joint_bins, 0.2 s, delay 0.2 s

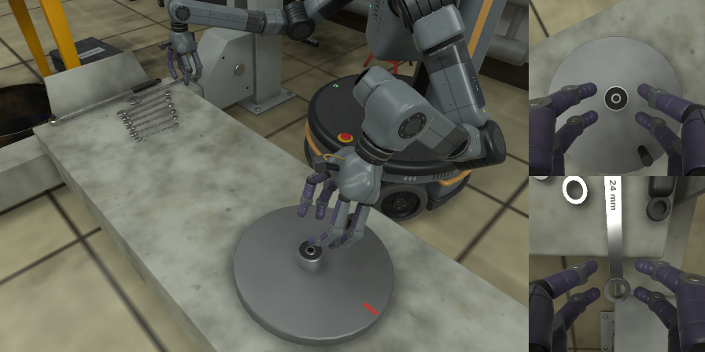R joints 45 8 -27 68 26 -104 64, 759 -179 13, 2 2 -100, 75 -67 0, 49, tips 22 -34 176, 22 34 176, -22 34 176, -22 -34 176. L joints -31 25 65 132 55 -102 83, 315 670 148, 40 11 -91, 26 -96 0, 55, tips 22 37 176, 22 -37 176, -22 -37 176, -22 37 176. Torso joints 84. Camera 397 1176 726, 3 -74 -67, -100 -4 0

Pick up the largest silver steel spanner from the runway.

128 128 128 128 128 128 128 72 128 131 128 128 124 128 128 126 128 128 131 128 128 128 128 128 128 128 128 92 128 128 128 128 128 128 128 128 128 128 128 128 128
